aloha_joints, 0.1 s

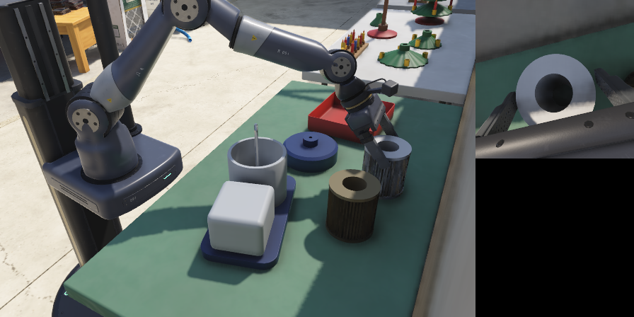R joints -31 52 57 -18 37 -149, 683 323 109, 57 12 -81, 19 -98 -1, 110. Torso joints 412. Camera 903 -472 605, -54 64 -55, 79 61 -6
[-0.538, 0.914, 1.001, -0.316, 0.653, -2.598, 1.00, 0.412]

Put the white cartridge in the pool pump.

[-0.538, 0.913, 1.002, -0.316, 0.654, -2.598, 0.63, 0.412]
